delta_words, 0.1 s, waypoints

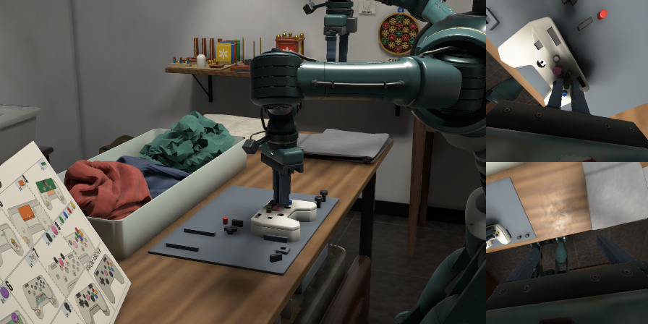R 238 251 1707, 0 100 0, 37 0 93, 110. L 80 497 1370, 0 100 0, -40 0 92, 16. Base. Camera 1381, 0 29 96, 100 1 0

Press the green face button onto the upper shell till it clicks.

R right 0 L right 0 tipaway 0 close 1 B500500500
